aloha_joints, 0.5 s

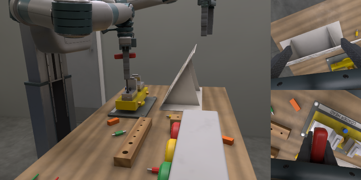R joints 82 27 -87 128 -96 94 73, 434 -66 177, 0 0 -100, -48 88 0, 17. L joints 102 31 -92 77 99 -97 46, 706 218 339, 0 0 -100, 0 -100 0, 128. Torso joints 777. Base. Camera 915 -899 387, -45 85 -27, 89 46 -4
[1.788, 0.546, -1.600, 1.336, 1.730, -1.694, 0.798, 1.00, 1.423, 0.464, -1.511, 2.242, -1.680, 1.649, 1.274, 0.13, 0.777, 0.000, 0.000, 0.000]

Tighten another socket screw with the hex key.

[1.788, 0.546, -1.600, 1.335, 1.730, -1.694, 0.798, 1.00, 1.458, 0.450, -1.516, 2.242, -1.649, 1.643, 0.451, 0.00, 0.777, 0.000, 0.000, 0.000]
